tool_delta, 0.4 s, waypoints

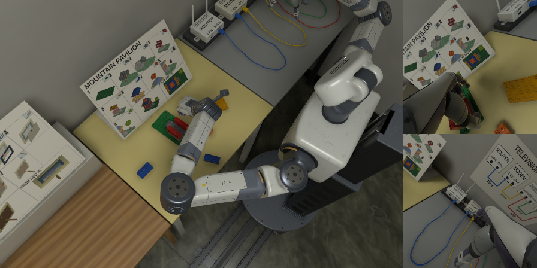R 337 997 959, 0 100 0, -83 0 56, 96, tips 15 -12 123, 21 106 124, 4 106 125, -13 107 122, -28 104 102. L -35 1164 578, 0 100 1, 70 1 -72, 46, tips 16 -6 120, 15 -91 125, 6 -44 74, -10 -40 66, -21 -39 59. Base. Camera 1252, 0 92 39, 100 0 0

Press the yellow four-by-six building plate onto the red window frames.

R500500500 L589514528498500529493t500495497i500508497m499500500r500500499l501500500
